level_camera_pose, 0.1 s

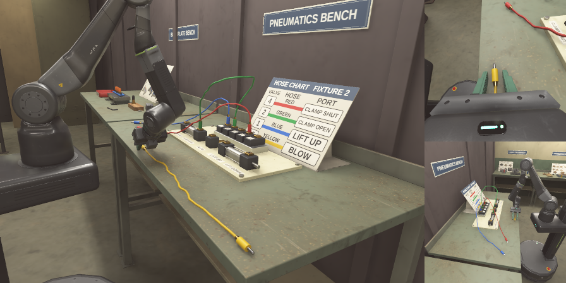R -248 341 1055, -38 64 67, 87 0 49, 32. Base. Camera 356, 1 29 96, 100 -3 0
R438585514462564567587500549032 B500500500

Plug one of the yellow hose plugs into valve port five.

R438585514462564567587500549003
